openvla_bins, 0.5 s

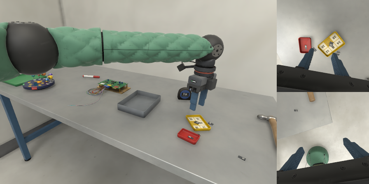R 363 65 204, -2 92 40, 84 23 -50, 110. L 226 48 580, -2 91 40, 78 -24 58, 50. Camera 381, 1 -91 -40

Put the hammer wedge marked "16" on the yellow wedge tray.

done
